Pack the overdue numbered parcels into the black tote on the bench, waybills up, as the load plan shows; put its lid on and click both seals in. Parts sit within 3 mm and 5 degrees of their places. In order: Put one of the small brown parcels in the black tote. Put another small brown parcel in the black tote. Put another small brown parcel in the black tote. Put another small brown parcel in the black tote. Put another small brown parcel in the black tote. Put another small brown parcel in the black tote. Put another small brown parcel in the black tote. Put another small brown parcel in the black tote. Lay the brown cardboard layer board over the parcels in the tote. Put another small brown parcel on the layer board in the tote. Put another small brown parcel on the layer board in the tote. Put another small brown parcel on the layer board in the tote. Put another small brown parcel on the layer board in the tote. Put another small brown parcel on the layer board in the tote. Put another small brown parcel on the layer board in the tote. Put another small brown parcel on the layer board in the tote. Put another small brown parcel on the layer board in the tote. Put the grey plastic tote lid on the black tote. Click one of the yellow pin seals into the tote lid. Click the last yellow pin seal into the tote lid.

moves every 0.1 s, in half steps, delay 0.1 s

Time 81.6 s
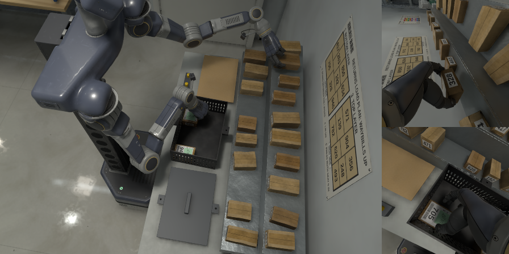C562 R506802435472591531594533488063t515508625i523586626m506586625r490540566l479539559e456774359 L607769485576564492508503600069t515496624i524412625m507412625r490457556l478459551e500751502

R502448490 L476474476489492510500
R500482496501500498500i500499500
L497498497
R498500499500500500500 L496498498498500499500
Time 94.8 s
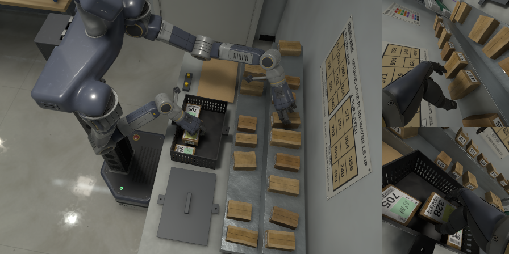C562 R502804408500600502597501477070t516507625i524592626m506592625r490543556l478542551e409777380 L599763408552585499503500600082t515502624i524405625m506404626r490460566l479461559e513741473

R495532502i500492500m500493500 Lt500496500m500505500
R497538501 Lt500496501i500503501m500502500
R498538499 Lt500499500i500500501m500502500
R498538499
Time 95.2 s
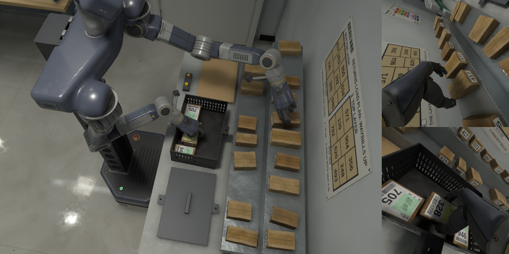C562 R501811408500600503597501476069t515507624i524591626m507592625r490543556l478542551e404775383 L598763408552585499503500600072t515497625i524410626m506408626r490460566l479461559e513741473

R498536499 Li500499500
R498524499
R497514501
hold
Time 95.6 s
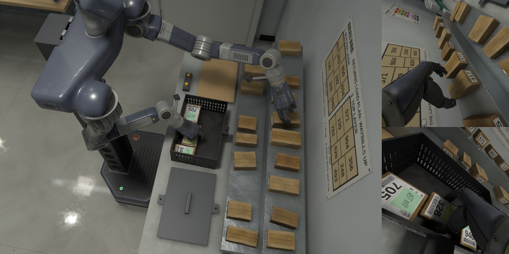C562 R501818408500600503597501476069t515507624i524591625m507592625r490543556l478542551e402775383 L599763408552585499503500600073t515497624i524410626m506409626r490460566l479461559e513741473

hold
R498500499t500511500i499495501m500495500 L504524500
Rt500504500i500498500m500498500 L513550501
Rt500499500i500501500m500501500 L513554499
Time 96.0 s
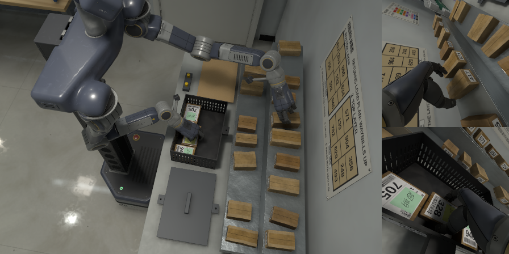C562 R501818408500600503597501476070t515507624i524592626m507592625r490543556l478542551e402775383 L600767408552585499503500600073t515498624i524409626m506409626r490460566l479461559e513741473

R500500500501500503500t500498500i500502500m500502500 L512544499
R503494499503500512500t500497500i500503500m500503500 L506530501
R507488499505498522500t500496500i500504500m500504500 L502518501
R511486500507498529500i500502500 L500508500
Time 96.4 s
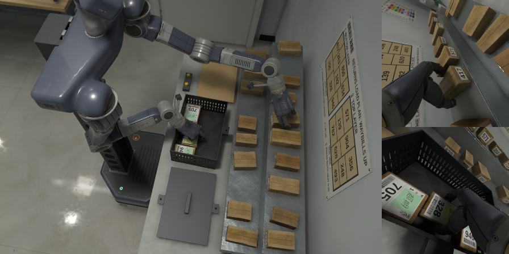C562 R501818408493600504597507476076t515504624i524595626m507595625r490543556l478542551e406776382 L602776409552585499503500600073t515498624i524409626m506409626r490460566l479461559e512742471

R509488500506496531500i500499500m500499500
R505492494505496528500t500496500r500499504l500499503
R505492494504498526500e611490414
R503492499503498517500r500498507l501498506e579486446
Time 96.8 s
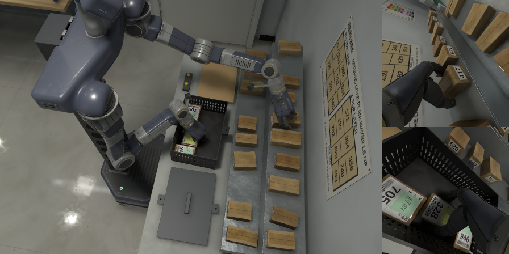C562 R503815408472596507593529479080t515500624i524595626m507595625r490542558l478541552e429780365 L602777408552585499503500600073t515498624i524409626m506409626r490460566l479461559e512742470

R502492501501500507500e538492478
R497496501501500503500r500501503l500500503
Rr500500502l500500502
Rr500500502
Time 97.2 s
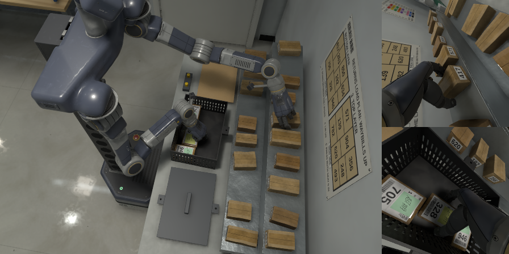C562 R503814408466594508592535480082t515498624i524595626m507595625r490541563l478540557e439778359 L602777409552585499503500600073t515498624i524409626m506409626r490460566l479461559e512742471

Rr500499502
Rl501500501
L498498499
Rt500506500i500496500m500495500r500500501 Lt500492500i500506500m500508500
Lt500488500i500510500m500512500
Rt500506500i500496500m500495500 Lt500488500i500510500m500512500
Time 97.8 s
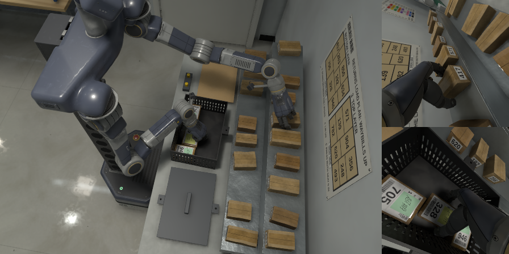C562 R503814408466594508592535480080t515499624i524594626m507594625r490540566l479539559e439778359 L602777408552585499503500600070t515496624i524411626m506411626r490460566l479461559e512742470

Rt500505500i500496500m500495500 Lt500490500i500510500m500500499
Ri500495500m499500500 Lt500499500i500498500m500500499r500500499
Ri499500500m500499500 Lt500493500i499499500m500503499r500500497l500500498
Rt500506500i500499500m500498499r500500499l500500499 Lt501488498i499502499m500507499
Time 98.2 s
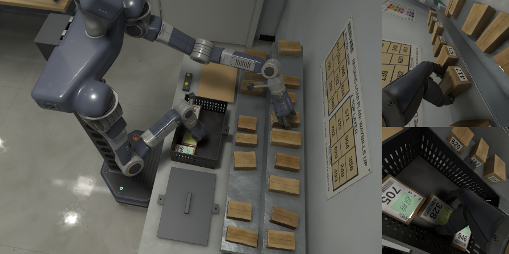C562 R503814408466594508592535480067t515506624i524588625m506589625r490541566l479539559e439778359 L602777408552585499503500600054t515488625i524419626m506418625r490460566l479461559e512742470

Rt500513500i500495500m500493499r500500497l500500497 Li499505499m500506499r500500497l501500497
Rt501515499i500492500m500492499 Lt501486498i500509499m500510499r500500497
Rt500495500i500499500m500499501r500500501l500500501 Lr500500497l501500498
R495500502l500500502 Lr500500497l500500498
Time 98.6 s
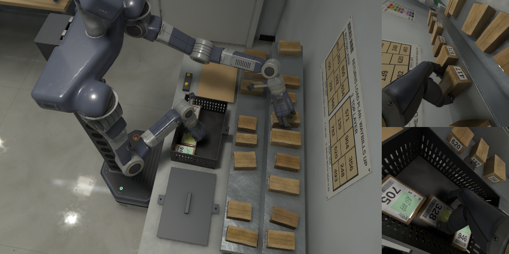C562 R503814408466594508592535480051t515518624i524584625m506584625r490540564l479539557e439778359 L602777408552585499503500600052t516486624i523418625m506419625r490460562l479461556e512742470

R488500503 Lr500500497l500500498
R483500503498500499500l501500501
R481500503t500499500 Lt500485498i499506499r500499497l500499498
R481500503
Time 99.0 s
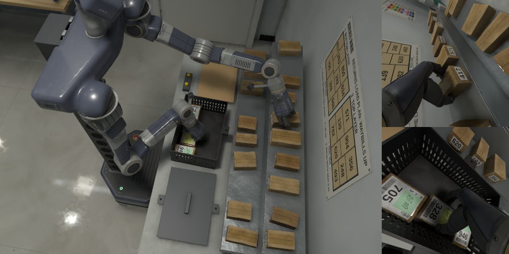C562 R501814408467594508592534480064t515508624i524586625m506586626r490541566l478539559e437779360 L602777408552585499503500600051t516486624i524420625m506420625r491460559l479461554e512742470

R486500502m500500499
R491500500i500499500 Lr499499499l500499499
hold
hold
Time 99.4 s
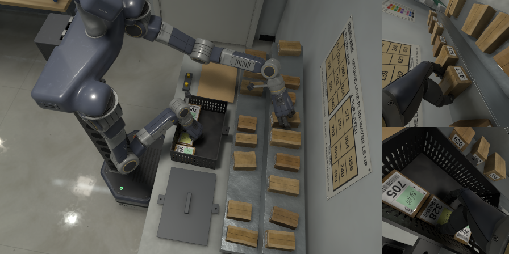C562 R499814409467594507592534480064t515507624i524587625m506586625r490541566l479539559e433779362 L602777408552585499503500600051t515486624i523419625m506420625r490459557l479459552e512742470

Lr500498499l500499499
hold
R500496500 L496490500
R505492498 L493474501
R510474498 L488452503
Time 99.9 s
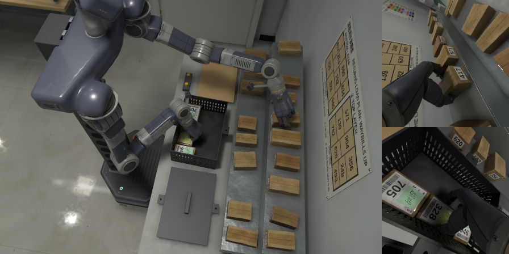C562 R499814409467594507592534480064t515507624i524586625m506586625r490541566l479539559e434779362 L602776408552585499503500600051t515486624i524419625m506420625r490457556l478458551e512742471

R509446500 L476430505
R505426502 L474436504
R504420502 L486466502
R504424502
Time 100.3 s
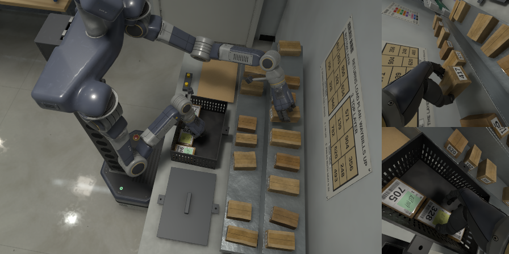C562 R501804409467594507592534479064t515507624i524586625m506586625r490541566l479539559e444777358 L599764409552585499503500600051t515486624i524419625m506420625r490457556l478458551e513742473

R505430502e568474489
R504446502
R500468500
R498486499
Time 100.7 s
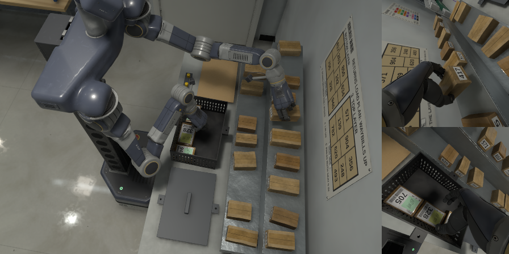C562 R503789409467594507592534479064t515507624i524586625m506586625r490541566l479539559e457772356 L599764409552585499503500600051t515486624i524419625m506420625r490457556l478458551e513741473

hold
hold
hold
hold
hold
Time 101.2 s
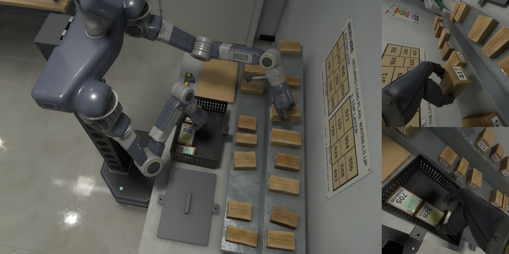C562 R503788409467594507592534480064t515507624i524586625m506586625r490541566l479539559e459772356 L598764409552585499503500600051t515486624i524419625m506420625r490457556l478458551e513741473

hold
R501498498502496501500 Lt499485498i500506500m499509498
R508498493503490503500e508492486
R516496483505486504500e513488475
R524494476506480505500e514484469
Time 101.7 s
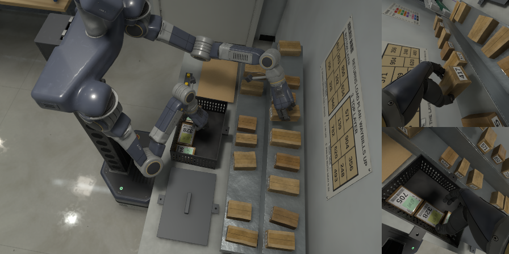C562 R504788408465593507592536483064t515507624i524586625m506586625r490541566l479539559e459771354 L598764409552585499503500600051t515486624i524419625m506420625r490457556l478458551e513741473

R529490469511474505500e512480459
R533486460515470505500e509476449
R535480450518468504500e506472442
R536474439520468500500e501466435
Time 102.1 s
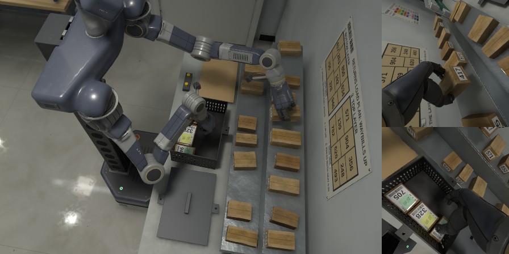C562 R510786402460591507592540503064t515507624i524586625m506586625r490541566l479539559e462767346 L599764409552585499503500600051t515486624i524419625m506420625r490457556l478458551e513741473

R536468430524468495500e491462428
R534460423526470490500e481460426
R533452416527474484500e473456424
R528444412528476477500e465454427
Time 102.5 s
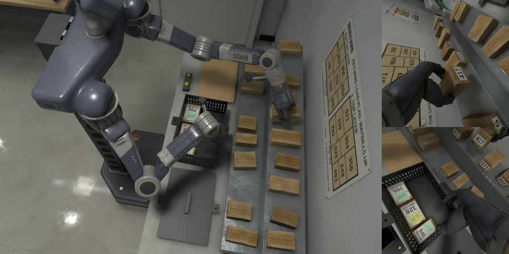C562 R519779387460591513588534532064t515507624i524586625m506586625r490541566l479539559e460759331 L598764409552585499503500600051t515486624i524419625m506420625r490457556l478458551e513741473

R523438409527480473500e456454432
R519434408526486472500e451454439
R514434410522492470500e449456447
R510436415517496468500e448460455
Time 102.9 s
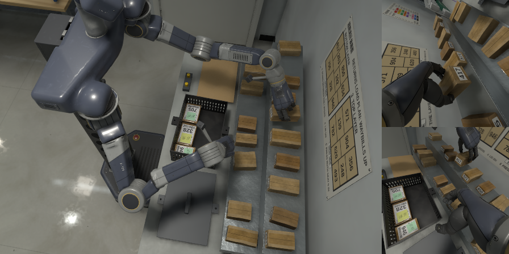C562 R526766367475593527587509549064t515507624i524586625m506586625r490541566l479539559e451749315 L598764409552585499503500600051t515486624i524419625m506420625r490457556l478458551e513741473

R506440422514500469500e450464465
R502446433510502472500e458468472
R500456447508502477500e467474481
R499468462505502485500e479482488
